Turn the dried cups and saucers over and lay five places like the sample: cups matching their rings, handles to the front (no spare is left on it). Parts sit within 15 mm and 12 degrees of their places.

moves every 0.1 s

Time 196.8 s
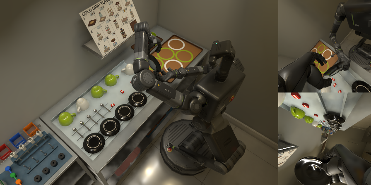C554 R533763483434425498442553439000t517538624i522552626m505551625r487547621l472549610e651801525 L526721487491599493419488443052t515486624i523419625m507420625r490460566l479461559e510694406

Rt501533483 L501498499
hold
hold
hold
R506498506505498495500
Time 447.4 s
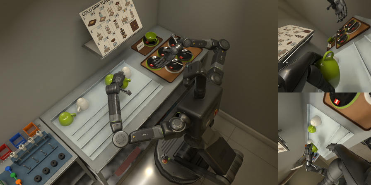C554 R539748502425476439469595499096t515476617i521618617m504618618r488619614l472616594e659755538 L474777472495590544471541414094t514511623i521400626m504404626r488404621l473404606e479767358

L543473513511499484500e500499500
L543473514512499484500e500500502
L542474514512499484500e500500504
L543474513511499484500
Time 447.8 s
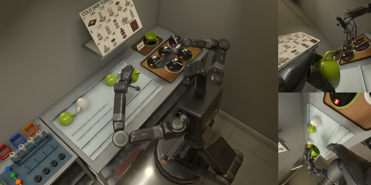C554 R540748502425476439469595499096t515476617i521618617m504618618r488619614l472616594e659754538 L492766479514580559484560422095t514512623i521400626m504405626r488404621l473404606e479767358

L543474513511499484500
L542474513511498484500
L541475513511498485500
L541476512510499486500e497502518
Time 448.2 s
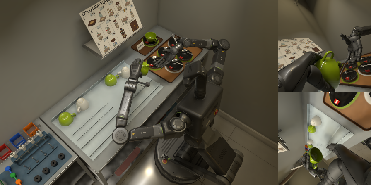C554 R539748502425476439469595499096t515476617i521618617m504618618r488619614l472616594e659754538 L510755486528565571500574433095t514512623i520400626m504405626r488404621l473404606e479764362

L544477513510500485500i499514503m501506500e497528532
L543476513511499484500e501547544
L534478511509498486500e505544542
L523483507507499490500
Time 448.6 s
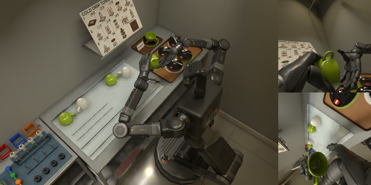C554 R540748502425476439469595499096t515476617i521618617m504618618r488619614l472616594e659755538 L526746492538548579516581443094t514512623i520401626m504405626r488404621l473404606e478779377

L512491503504499495500
hold
hold
hold
hold
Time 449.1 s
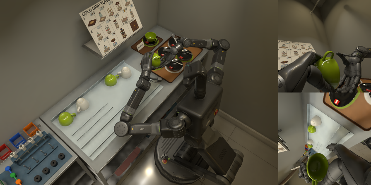C554 R540748502425476439469595499096t515476617i521618617m504618618r488619614l472616594e659754538 L528744492539545580519582445094t514512623i520401626m504405626r488404621l473404606e480783382

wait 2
R500498498
R499498497 L500499497t500474504m501508500
hold
R500499498
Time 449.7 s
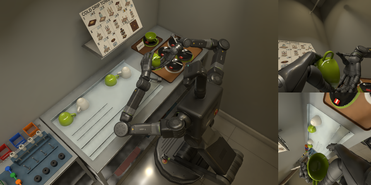C554 R539748502425476439469595499096t515476617i521618617m504618618r488619614l472616594e659754538 L528745492539545580519582445094t514511623i520401626m504405626r488404621l473404606e480783381

L500498498
hold
R498498496501501500500
R493497489502502500500
R488496484502503500500
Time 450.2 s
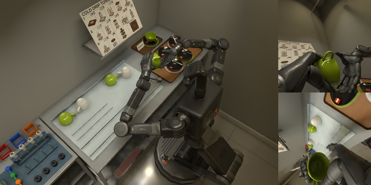C554 R537748499424476440469595501096t515476617i521618617m504618618r488619614l472616594e658753538 L528744492539545580519582445094t514511623i520401626m504405626r488404621l473404606e480783381

R486495484502503499500
R487495486
R489496489
R491496491t500503502i500496503m500495503r500497503l500496503
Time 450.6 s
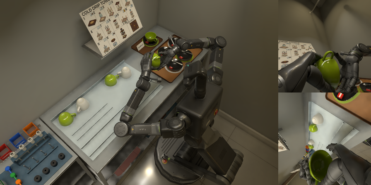C554 R532746495422478441470595503096t515476617i521618617m504618618r488619614l472615594e652749540 L528744492539545580519582445094t514511623i520401626m504405626r488404621l473404606e480783381

R491496492t500505503i500495503r500496503l500495504
R493497492i500494503m500495503r500495503l500495504e490491500
R496498495i500495503m500496503r500495503l500496503
Rm500497502
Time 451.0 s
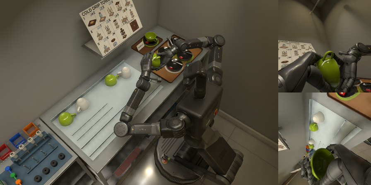C554 R529746492422478441470595503096t515481620i521611621m504612623r488613618l472609599e648746540 L528745492539545580519582445094t514511623i520401626m504405626r488404621l473404606e480783381

Rt500501500 Lt501475504
Rt500506503i500495503m500495502r500495503l500496503
Ri500494503m500494502r500495502l500496503
Ri500499501r500494502l500496503
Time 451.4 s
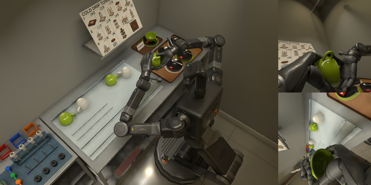C554 R530746493422478441470595503096t514484621i521610622m504606625r488607621l472605602e648746540 L528744492539545580519582445094t514511623i521401626m504405626r488404621l473404606e480783381

Rt501501501i500499500m500496501r500495501l500496503
Rm500494500r500495500
Rr500495500
Rm500495500r500495500
Rm500495500r500495500
